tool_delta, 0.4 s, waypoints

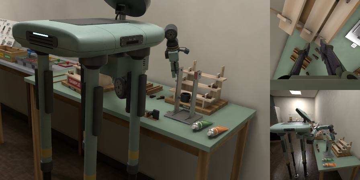R 257 418 1658, 23 94 24, -11 27 -96, 32. Base. Camera 594, 2 31 95, 100 -6 0

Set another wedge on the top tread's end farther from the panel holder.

R444488531492494450500 B500500500
